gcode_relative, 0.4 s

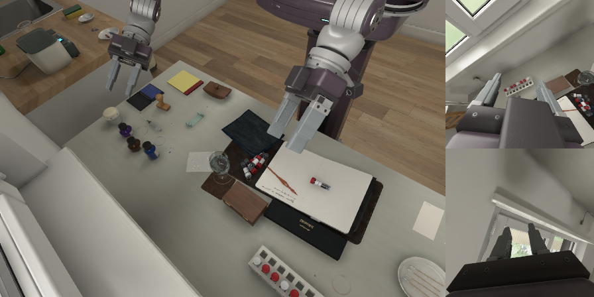R 658 -207 375, 84 35 -40, -52 71 -47, 36. L 554 209 394, 79 0 -61, -41 -74 -53, 76. Camera 803 354 768, -35 -47 -81, -67 73 -14

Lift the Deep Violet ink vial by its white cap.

T1 G91 G1 X-32.1 Y42.0 Z16.2 A-16.0 B-14.6 C27.4 S35.8
T2 G91 G1 X-6.0 Y-48.6 Z-6.0 A-12.3 B9.4 C7.6 S76.0
